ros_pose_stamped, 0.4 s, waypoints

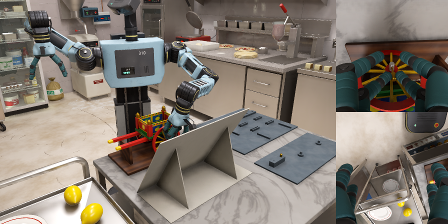R 263 -395 364, 0 0 -100, 0 100 0, 112, tips 19 -66 131, 19 66 131, -19 66 131, -19 -66 131. L 519 70 112, -21 -23 -95, 36 -92 14, 22, tips 19 19 131, 19 -19 131, -19 -8 132, -19 14 134. Base. Camera 1523 -227 645, -90 25 -37, 28 96 -2
right_pose: {position: {x: 0.2634, y: -0.3953, z: 0.3644}, orientation: {x: 0.000, y: -1.000, z: -0.002, w: 0.001}}
right_gripper: {position: 0.1117}
right_thumb: {thumb_x: 0.0186, thumb_y: -0.0659, thumb_z: 0.1312}
right_index: {index_x: 0.0186, index_y: 0.0657, index_z: 0.1312}
right_middle: {middle_x: -0.0186, middle_y: 0.0657, middle_z: 0.1312}
right_ring: {ring_x: -0.0186, ring_y: -0.0657, ring_z: 0.1312}
left_pose: {position: {x: 0.5194, y: 0.0701, z: 0.1124}, orientation: {x: 0.972, y: 0.172, z: -0.127, w: 0.095}}
left_gripper: {position: 0.0219}
left_thumb: {thumb_x: 0.0186, thumb_y: 0.0188, thumb_z: 0.1313}
left_index: {index_x: 0.0186, index_y: -0.0194, index_z: 0.1309}
left_middle: {middle_x: -0.0186, middle_y: -0.0076, middle_z: 0.1318}
left_ring: {ring_x: -0.0186, ring_y: 0.0137, ring_z: 0.1338}
base: {forward: 0.0000, left: 0.0000, turn_left: 0.000}

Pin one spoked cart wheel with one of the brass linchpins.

right_pose: {position: {x: 0.2636, y: -0.3946, z: 0.3646}, orientation: {x: 0.001, y: -1.000, z: -0.001, w: 0.000}}
left_pose: {position: {x: 0.5204, y: 0.0701, z: 0.1072}, orientation: {x: 0.972, y: 0.175, z: -0.134, w: 0.078}}
left_gripper: {position: 0.0222}
left_index: {index_x: 0.0186, index_y: -0.0195, index_z: 0.1309}
left_middle: {middle_x: -0.0186, middle_y: -0.0016, middle_z: 0.1294}
left_ring: {ring_x: -0.0186, ring_y: 0.0078, ring_z: 0.1317}
base: {forward: 0.0001, left: -0.0007, turn_left: -0.001}
